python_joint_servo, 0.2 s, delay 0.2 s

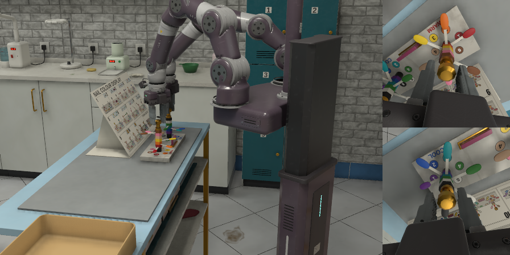R joints -27 46 19 69 -1 46 -166, 502 31 158, 0 -1 -100, -23 97 -1, 35. L joints -2 17 41 95 0 27 167, 418 178 160, 1 0 -100, 26 97 0, 35. Torso joints 820. Base. Camera -841 1406 698, 63 -71 -31, -75 -66 -1
right.servo_j([-0.466, 0.809, 0.331, 1.204, -0.010, 0.794, -2.903])
right.gripper.move(0.035)
left.servo_j([-0.032, 0.300, 0.713, 1.653, -0.003, 0.467, 2.915])
left.gripper.move(0.035)
torso.move(0.820)
base.move(0.000, 0.000, 0.000)

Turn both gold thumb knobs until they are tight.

right.servo_j([-0.464, 0.800, 0.337, 1.215, -0.007, 0.782, -2.894])
right.gripper.move(0.021)
left.servo_j([-0.032, 0.298, 0.713, 1.656, -0.002, 0.467, 2.903])
left.gripper.move(0.021)
